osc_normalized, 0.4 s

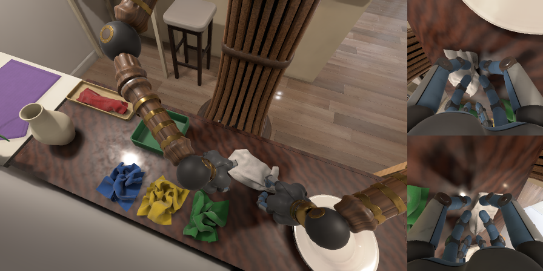R 588 36 51, -39 20 -90, -58 70 41, 32, tips 0 -26 179, 26 0 179, 0 26 179, -26 0 179. L 593 233 44, -40 -19 -90, 59 69 -41, 33, tips 0 26 179, 26 0 179, 0 -26 179, -26 0 179. Base. Camera 818 41 745, -44 -15 -88, -36 93 2

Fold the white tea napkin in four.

[0.025, -0.026, 0.050, 0.000, 0.000, 0.000, 0.67, 0.000, 0.000, 0.000, 0.000, 0.000, 0.000, 0.000, 0.000, 0.000, 0.000, 0.000, 0.000, 0.054, 0.021, 0.074, 0.000, 0.000, 0.000, 0.67, 0.000, 0.000, 0.000, 0.000, 0.000, 0.000, 0.000, 0.000, 0.000, 0.000, 0.000, 0.000, 0.000, 0.000, 0.000]
